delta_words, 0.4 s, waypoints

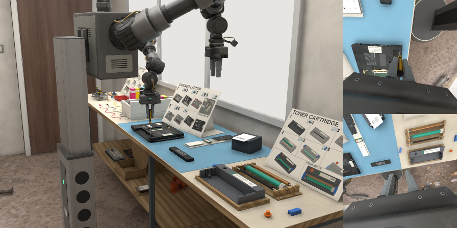R 195 216 1612, 0 100 0, 48 0 -88, 30. L -117 500 1977, 0 100 0, -96 0 -28, 14. Base. Camera 1457, 0 24 97, 100 0 0

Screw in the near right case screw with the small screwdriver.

R right 0 L left 2 near 2 ccw 55 close 14 B500500500
